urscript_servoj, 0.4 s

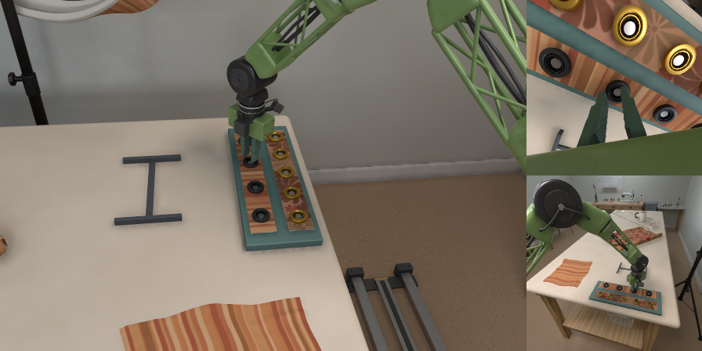R joints 10 44 96 0 40 92, 894 -145 38, 0 0 -100, -98 20 0, 22. Torso joints 666. Base. Camera 419 741 784, 34 -70 -62, -88 -47 4
servoj([0.1724, 0.7679, 1.6687, -0.0049, 0.7023, 1.6020])
rq_move(202)
set_torso([0.666])
set_base([0.000, 0.000, 0.0000])

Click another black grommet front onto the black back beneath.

servoj([0.1676, 0.7854, 1.6861, -0.0016, 0.6730, 1.6047])
set_base([0.000, 0.000, -0.0001])
